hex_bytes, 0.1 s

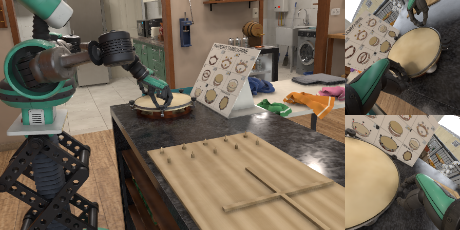R -69 377 1344, 5 100 1, 100 -5 4, 16, tips 15 32 124, 23 62 125, 7 65 125, -10 43 56, -22 42 51. L -151 378 1608, 2 100 -2, -87 3 50, 16, tips 16 -32 124, 24 -65 126, 5 -61 124, -10 -43 56, -22 -42 51. Base. Camera 444, -2 30 95, 100 6 0

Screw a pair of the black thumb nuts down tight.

8058007FE8127E9A1BFAD8008008008008008008008008008008008008008008007FC7F57FF80880FA10FBE800800800800800800800800800800800800800800800800800800
